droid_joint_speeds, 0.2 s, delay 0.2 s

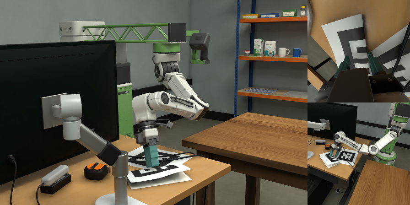R joints 25 67 61 75 -38 -95 38, 690 -551 775, 35 -22 -91, -77 49 -41, 56. Torso joints 240. Camera 1476 -1463 1250, -63 75 -20, 76 64 -2

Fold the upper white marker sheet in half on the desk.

[0.31, 0.29, -0.40, -0.80, -0.40, -0.51, -0.16, 0.40, 0.000]
